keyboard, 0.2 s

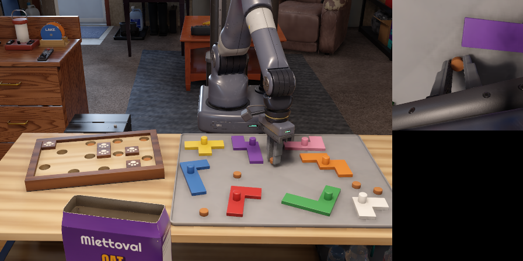R 212 661 1165, 0 100 0, -40 0 92, 20. Base. Camera 1548, 0 44 90, 100 1 0

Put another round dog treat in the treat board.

> a13 r26 w1 x2
